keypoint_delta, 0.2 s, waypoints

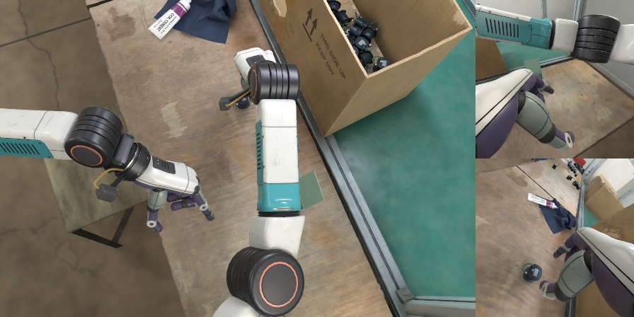R 13 837 429, 0 100 1, -28 0 96, 29, tips 15 15 122, 15 80 123, 6 36 87, -9 31 78, -18 32 70. L -103 762 122, 8 80 -60, -97 -6 -22, 50, tips 15 0 122, 16 -94 121, 6 -36 86, -9 -31 78, -18 -32 70. Camera 914, -1 95 30, 100 1 0

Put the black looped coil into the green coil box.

R493523498500499498501500499t500500500i500500500m500500500r500500500l501500500 L500500500504500501496500499t500500500i500500500m500500500r500501499l501500500
